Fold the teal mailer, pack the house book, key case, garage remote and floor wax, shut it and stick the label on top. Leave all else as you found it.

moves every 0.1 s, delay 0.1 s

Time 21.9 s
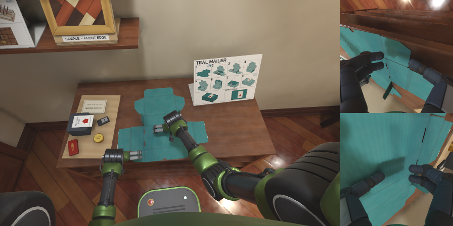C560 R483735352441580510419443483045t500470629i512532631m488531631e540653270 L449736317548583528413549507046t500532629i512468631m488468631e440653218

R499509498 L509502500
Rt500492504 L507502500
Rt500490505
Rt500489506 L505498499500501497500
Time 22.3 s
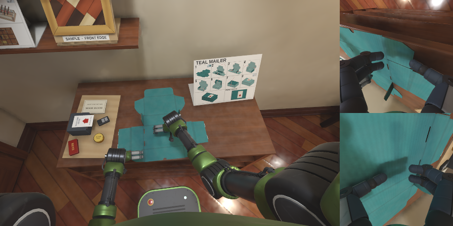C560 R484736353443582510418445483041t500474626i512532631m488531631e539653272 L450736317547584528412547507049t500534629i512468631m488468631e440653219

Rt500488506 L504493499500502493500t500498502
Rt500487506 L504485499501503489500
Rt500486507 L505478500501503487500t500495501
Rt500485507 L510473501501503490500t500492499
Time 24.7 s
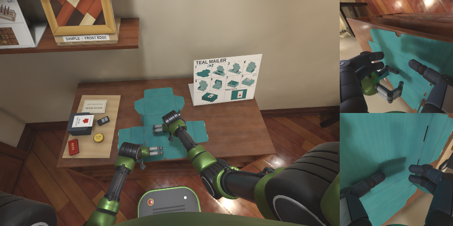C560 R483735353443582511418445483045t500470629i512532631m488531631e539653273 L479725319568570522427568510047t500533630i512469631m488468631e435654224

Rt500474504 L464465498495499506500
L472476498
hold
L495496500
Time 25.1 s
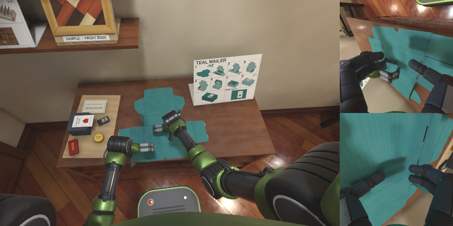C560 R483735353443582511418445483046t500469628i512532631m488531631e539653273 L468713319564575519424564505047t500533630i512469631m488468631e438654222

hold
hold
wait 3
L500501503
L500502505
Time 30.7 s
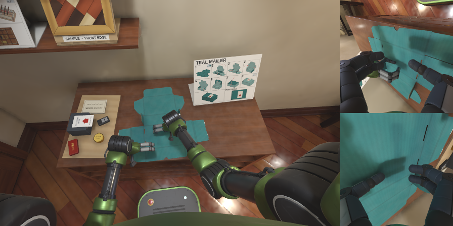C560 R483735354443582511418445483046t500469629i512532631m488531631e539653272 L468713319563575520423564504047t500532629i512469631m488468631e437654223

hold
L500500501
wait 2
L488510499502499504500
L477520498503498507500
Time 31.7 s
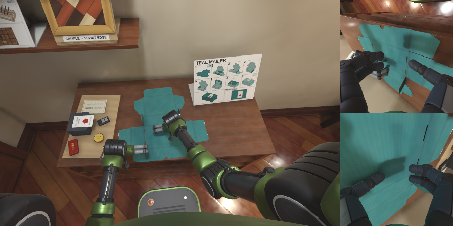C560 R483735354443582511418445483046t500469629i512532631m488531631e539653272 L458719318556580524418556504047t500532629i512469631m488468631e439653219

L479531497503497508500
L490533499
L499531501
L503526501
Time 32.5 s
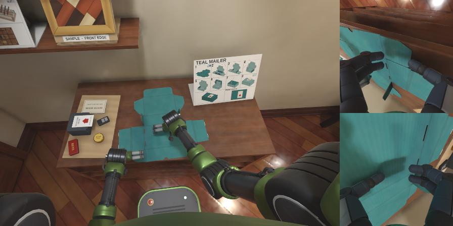C560 R483735354443582511418445483046t500469629i512532631m488531631e539653273 L451736318547583529412548504046t500532629i512469631m488468631e439653219

Lt500501501
L506501501
L505498501500501496500t500499502
L504493500501502493500t500498502
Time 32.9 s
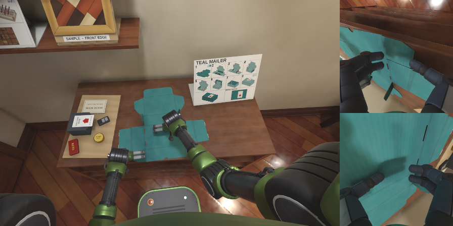C560 R484735354443582511418446482047t500468629i512532631m488531631e539653273 L452736318546584529412547504049t500534629i512469631m488468631e439653220

L504486501501503489500
Rt500479506 L505479501502504487500t500494500
L510473502t500492499
L516470503501502493500t500490498
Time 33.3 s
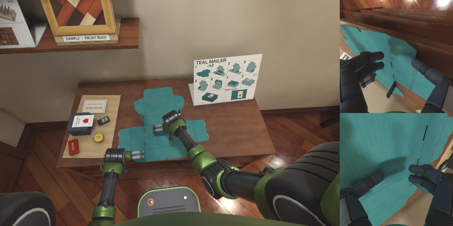C560 R484735354444582511418446483047t500468629i512532631m488531631e539653273 L453731317555578528417556507053t500539631i512469631m488468631e441652218

L525471505t500489498
Rt500480505 L533474507500500499500t500490498
L540481507500500501500t500492499
Rt500481505 L544488507499499503500
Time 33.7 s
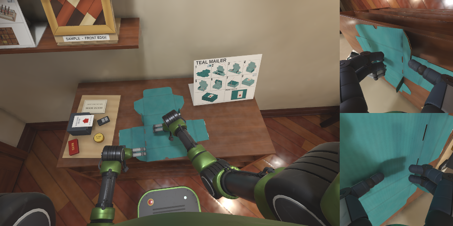C560 R484735354444582511418446482047t500467629i512532631m488531631e539653273 L458722318557577529419558508044t500530629i512469631m488468631e439652217

L545496506499500501500t500500501
L543503506500501498500t500502501
L540512505501502493500t500503501
L535520504501503489500t500504501
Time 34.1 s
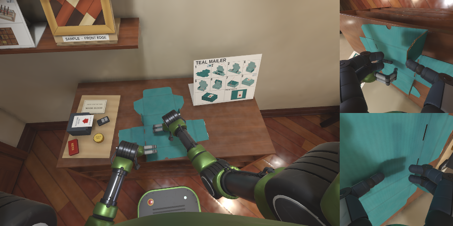C560 R483735354443582511418446482047t500468629i512532631m488531631e539653273 L472719320555578529417556507042t500527629i512469631m488468631e433653220

L528526504501503488500
L521528503501503488500t500504500
L513526502501503491500
L507521501501502494500
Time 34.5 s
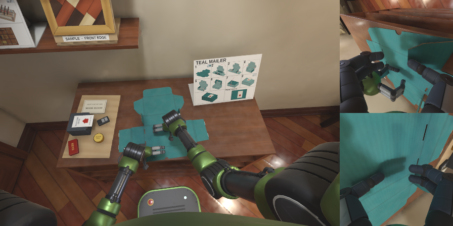C560 R483735354443582511418446482047t500468629i512532631m488531631e539653273 L483726320565571527425565510045t500531630i512469631m488468631e433654224

L503513501t500502500
L500505501
L493489500496500501500
L485474500493499502500
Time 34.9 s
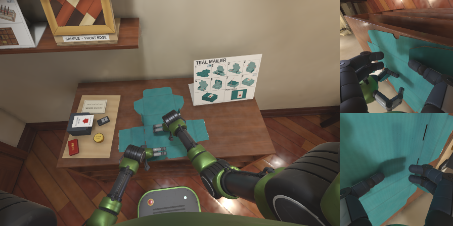C560 R483735354443582511418446482047t500468629i512532631m488531631e539653273 L485731321569567527429569512046t500532628i512469631m488468631e434654226

L475462499492499503500t500502501
L469459498492499504500
L464461497494499505500t500500501
L463465497495499506500t500499500
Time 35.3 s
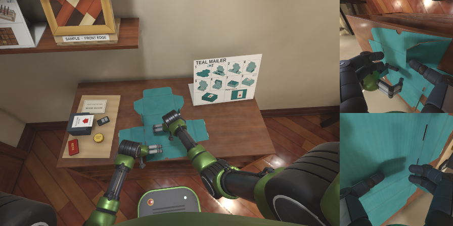C560 R483735354443582511418446482047t500468629i512532631m488531631e539653272 L478721320567571522427568506048t500534630i512469631m488468631e435654224

L472476497497499505500
hold
L495496500
L499499501
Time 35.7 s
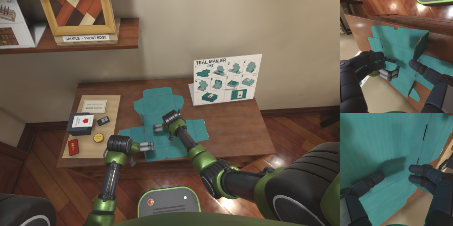C560 R483735354443582511418446482047t500468629i512532631m488531631e539653273 L468712319563575520423564503048t500533630i512469631m488468631e437654222

hold
hold
hold
hold
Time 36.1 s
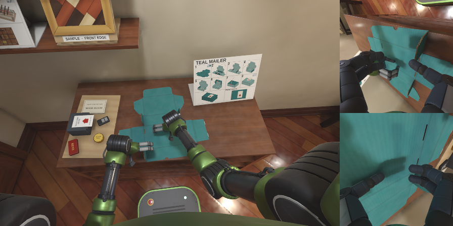C560 R483735354443582511418446482047t500468629i512532631m488531631e539653272 L468712319562575520423563503048t500533630i512469631m488468631e437654222

hold
Rt500481506
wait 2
R507500492 L513504519500502501500t500492500i500508500m500508500
R515488488499500502500 L526509537500504502500t500488500i500512500m500511500
R530483481500500501500t500482504 L536514553499505503500t500488500i500512500m500512500
R542483478501500500500 L538518556499502504500t500495497i500504498m500504498
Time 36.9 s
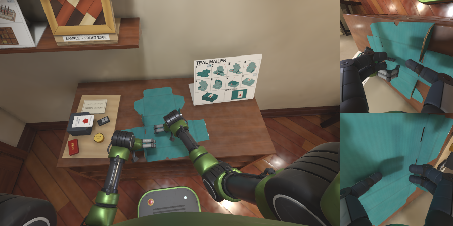C560 R486732351443582511418445483055t500460633i512532631m488531631e541654270 L473714325562576519422562505031t500525630i512477631m488476631e438655227

R553487473503499499500t500495500 L537522555499499504500t500497500i500503500m500503500
R560490470504499499500t500508497 L535524552499496504500t500495498i500504499m500504499
R562493467504499498500t500513496 L533525550500495504500t500489495i500509497m500509497
R562495467504500498500t500512496 L531525547501494504500t500499500i500501500m500501500
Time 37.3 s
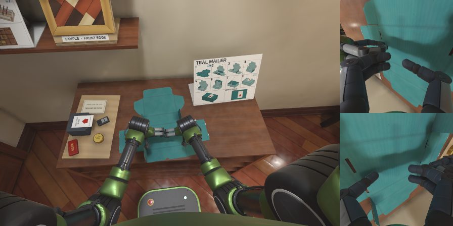C560 R503728342444582512418446480057t500457633i512531631m488531631e548656254 L485721343559579518420559503019t500518628i512482630m488482630e441656247

R561497469504499497500t500508497 L521526533t500503502i500498501m500498501
R559498471504499498500 L511527517t500505504
R557498472504499497500 L503526505i500498501m500498501
R552499473504500497500 L500524500
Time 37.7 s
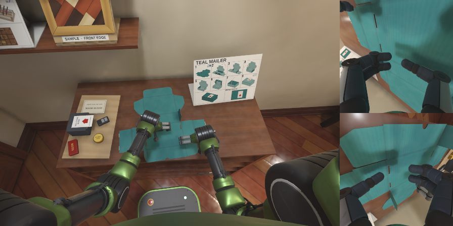C560 R522727332446583515417449477047t500467630i512531631m488531631e552655237 L492730353556580521418557500019t500519629i512482630m488482630e447653263

R535509480503500498500 L500520499
R517521489 L499517498
R503527496 L500511499
R497526498
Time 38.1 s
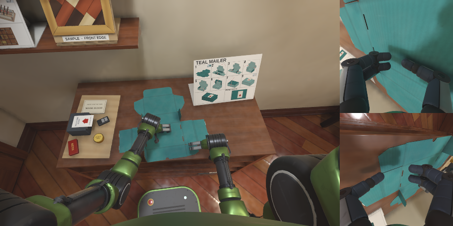C560 R534730326447583518416452476047t500467629i512531631m488531631e550653229 L492737354556580521418557500018t500517629i512482630m488482630e448652266

R495517499
R493508498 Lt500504502
R492501499 Lt500506503
R492501498
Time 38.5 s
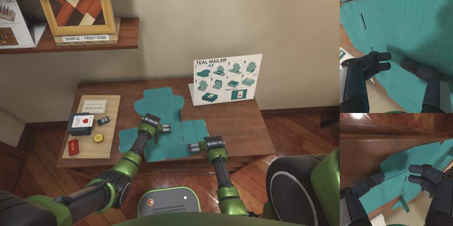C560 R532736326447583518416452476046t500468629i512531631m488531631e550653230 L492737354555581521417556500016t500516627i512482630m488482630e448652266

R493501498t500500501 Lt500507504
hold
R496497499499499503500 Lt500507505
R497492499499498506500t500502501 Lt500507505
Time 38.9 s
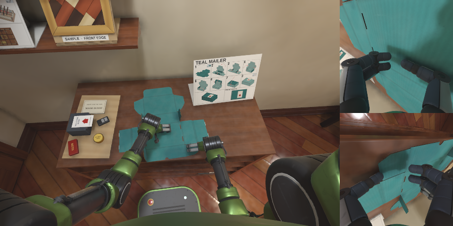C560 R531735326448584518415453476048t500466629i512531631m488531631e550653230 L492737354555581521417556500018t500517627i512482630m488482630e448652266

R497484499498497510500 Lt500508505
R496477499499497513500t500504500 L500504498t500508505
R491472498499497511500t500505499 Lt500508505
R485470497 Lt500508505
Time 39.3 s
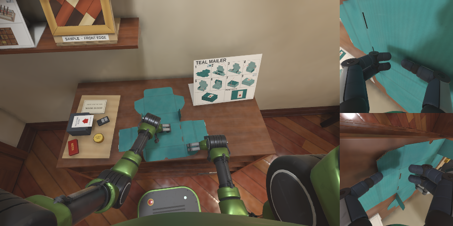C560 R530730326439578515421444474048t500466630i512531631m488531631e549653230 L492737354555581521417556500019t500518628i512482630m488482630e448652266

R479471496499499502500t500501500
R472473495500500500500t500499500 Lt500509505
R466479495500501497500 Lt500510505
R461486495501501496500 Lt500510505
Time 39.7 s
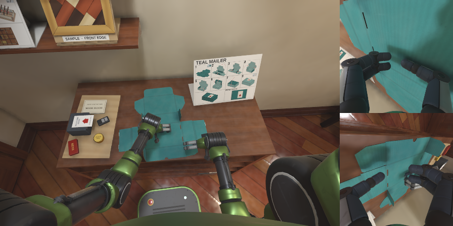C560 R523721325437576515423442474046t500468630i512531631m488531631e551653228 L492737354555581521417556500018t500517629i512482630m488482630e448652266

R458495494500501498500 Lt500510506
R458503494500499502500 Lt500511506
R461512494499498507500
R465519494498497510500
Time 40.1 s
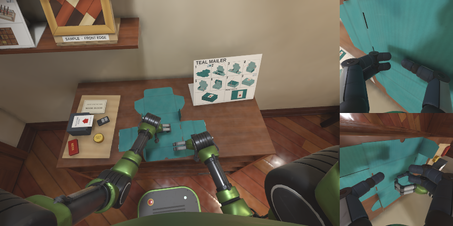C560 R509719323439577515422443474047t500468630i512531631m488531631e556653229 L492736355555581521417556500019t500518629i512482630m488482630e448652267

R472525495498497512500
R479528496498497512500
R487526497499497509500 Lt500511505
R493521498
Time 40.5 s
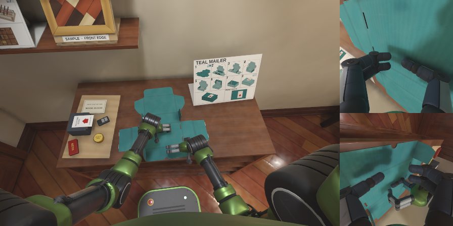C560 R500727322429569511431433472047t500468630i512531631m488531631e557653233 L492736355555581521417556500019t500518629i512482630m488482630e448652266

R497513499500499502500 Lt500512505
R500504500
R508487502497500499500
R516472504494501496500
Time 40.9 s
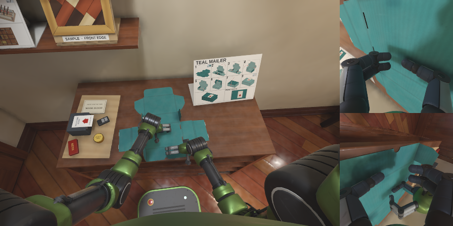C560 R499731321426567510433431472047t500468630i512531631m488531631e556654234 L492736355555581521417556500019t500518629i512482630m488482630e448652267

R524461505493501494500 Lt500512505
R530459506493501493500 Lt500512505
R535460506495501493500 Lt500512505
R536464506497501493500 Lt500512505
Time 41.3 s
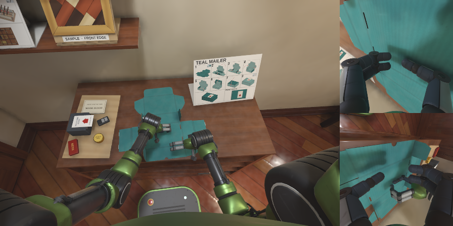C560 R507720323431572506429433478047t500468630i512531631m488531631e554654233 L492736355555581521417556500020t500519629i512482630m488482630e448652267

R527475504 Lt500512506
R515487502
Lt500513506
hold
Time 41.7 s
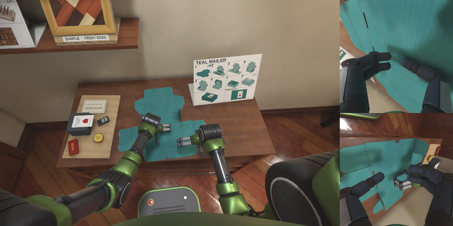C560 R515712324434575505426437479047t500468630i512531631m488531631e552654233 L492736355555581521417556500020t500519629i512482630m488482630e448652267

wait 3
R499501501
R499501502
hold
hold
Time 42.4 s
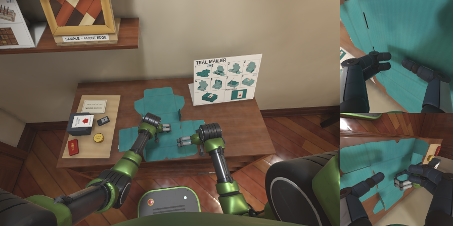C560 R515712324434575505425437479047t500468630i512531631m488531631e552654233 L492736355555581521417556500020t500519630i512482630m488482630e448652267

hold
R512510501503502497500
R524520502505503494500
R534528503507503491500
R537529503507503491500
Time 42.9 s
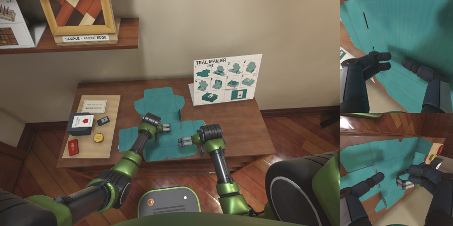C560 R518715325437577508424439479047t500468630i512531631m488531631e552654232 L492736355555581521417556500020t500519630i512482630m488482630e448652266

R537529503507503491500
R534529503507503491500
R522531502 Lt500513505
R510533501
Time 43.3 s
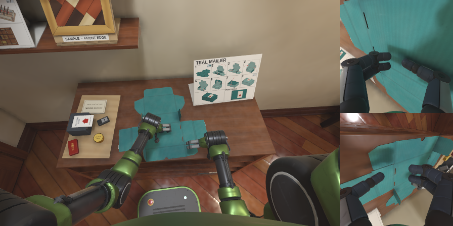C560 R531724326445582516417448477047t500468630i512531631m488531631e550653229 L492736355555581521417556500020t500519630i512482630m488482630e448652267

R501531500
R497526500
R494516499
R492507499
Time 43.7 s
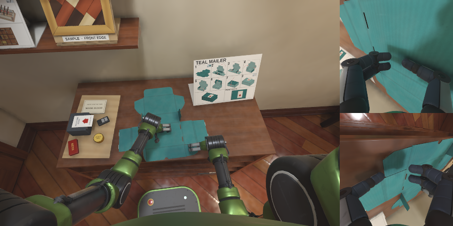C560 R533735326447583518416451477047t500468630i512531631m488531631e550653230 L492736355555581521417556500020t500519630i512482630m488482630e448652267

R491502498
R491502498t500498501
R493502499500500500500t500497501
R495501499500500501500
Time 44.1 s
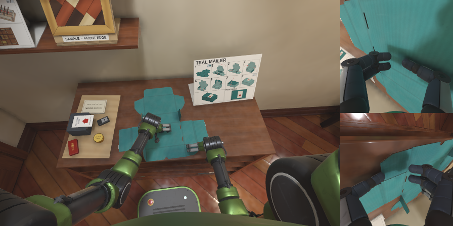C560 R531736326448583518415452477046t500468629i512531631m488531631e551653231 L492736355555581522417556500020t500519630i512482630m488482630e448652267

R497498499500500503500
R497492499499499506500t500499502 Lt500512505
R497485499498497510500
R496478499498496513500
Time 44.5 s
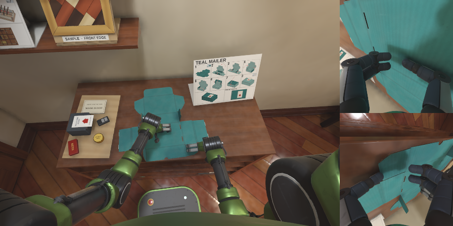C560 R530735326447583518416451477049t500465630i512531631m488531631e550653230 L492736355555581521417556500021t500520630i512482630m488482630e448652267

R491472499t500504500
R485470498t500505499
R476470497t500506499
R471473496t500502499 Lt500511505
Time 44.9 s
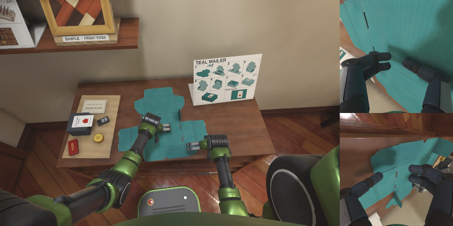C560 R528727325438577516423442475048t500466631i512531631m488531631e549653229 L492736355555581521417556500021t500520630i512482630m488482630e448652267

R465478496500501498500
R460485495501501496500
R458495495500501498500 Lt500511505
R458503494500499502500
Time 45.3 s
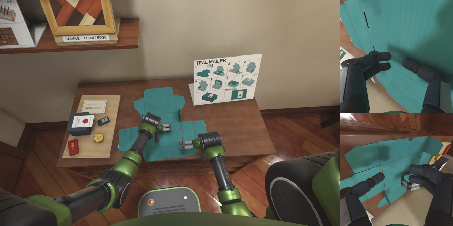C560 R518719324439578516421444475046t500468630i512531631m488531631e554652228 L492736355555581522417556500021t500520630i512482630m488482630e448652267

R461512495499498507500 Lt500510505
R465519495499497510500
R472526496498497512500
R479528496498497512500
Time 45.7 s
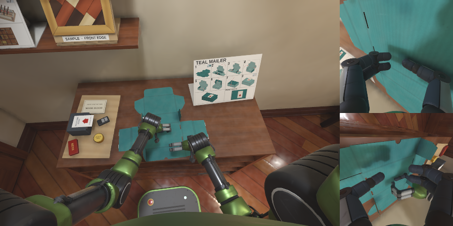C560 R504722323436575515424440474046t500468630i512531631m488531631e557653231 L492736355555581521417556500020t500519630i512482630m488482630e448652267

R487526498499497509500
R493521498499498506500
R497513499
R500504500
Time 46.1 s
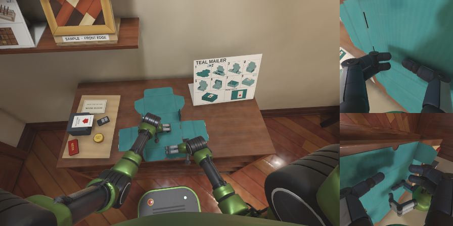C560 R498731322427568511432432473046t500468630i512531631m488531631e556654234 L492736355555581521417556500020t500519630i512482630m488482630e448652267

R508487502497501498500
R516472504494501496500
R524462505493501494500
R530459505494501494500
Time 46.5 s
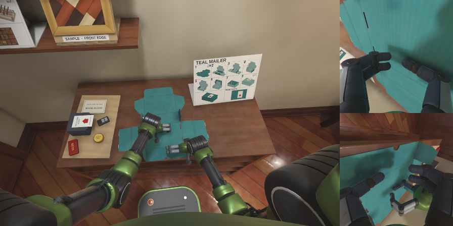C560 R500728322428568510432431475046t500468630i512531631m488531631e555654234 L492736355555581521417556500020t500519630i512482630m488482630e448652267

R535460505496501493500
R536464505497501493500
R527475504
R515487502
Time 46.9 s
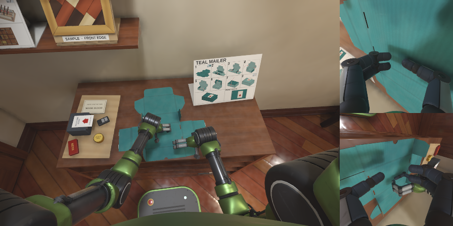C560 R511715324433574507427435480046t500468630i512531631m488531631e553654233 L492736355555581521417556500020t500519630i512482630m488482630e448652267

hold
hold
hold
R512510501502501497500
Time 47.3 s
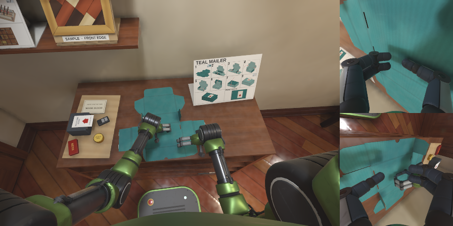C560 R515712324434575506425437480046t500468630i512531631m488531631e552654232 L492736355555581521417556500020t500519630i512482630m488482630e448652267

R525520503505502494500
R535528503507503491500
R537529504508503491500
R536529504507503490500
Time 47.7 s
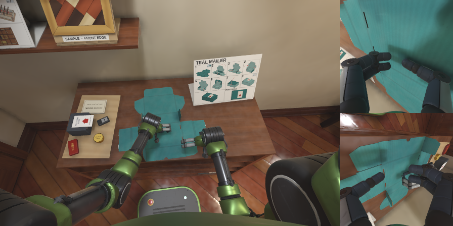C560 R523718325440579511421442479046t500468630i512531631m488531631e552653231 L492736355555581521417556500020t500519630i512482630m488482630e448652267

R533528504507502491500 Lt500510505
R522531502505502493500
R510532500
R501531500
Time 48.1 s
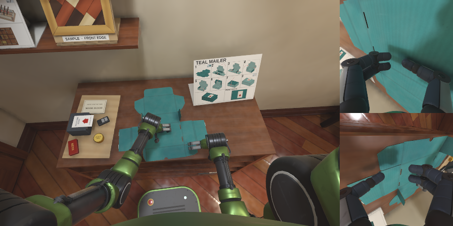C560 R533728326447583518416451477046t500468630i512531631m488531631e550653228 L492736355555581521417556500020t500519630i512482630m488482630e448652267

R497526500
R495516499
R493507499500500500500
R491502498
